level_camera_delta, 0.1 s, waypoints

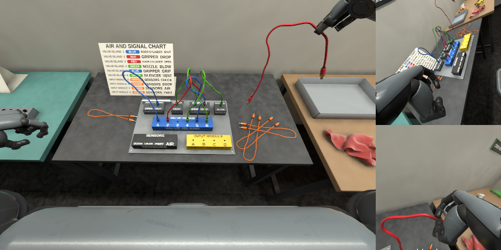R 404 228 494, -23 94 27, 74 -1 67, 0, tips 18 36 108, 24 52 110, 6 45 63, -14 43 56. L -473 408 210, -1 100 0, -65 -1 -76, 10, tips 18 -28 107, 26 -65 109, 6 -44 75, -13 -40 67. Base. Head 0 57. Camera 714, 0 84 54, 100 0 0

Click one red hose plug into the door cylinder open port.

R500499500499501499501t501507496i499493496m500500500r500499501 L501499501500501500501t499500500i500500500m500500500r500500500 B500500500
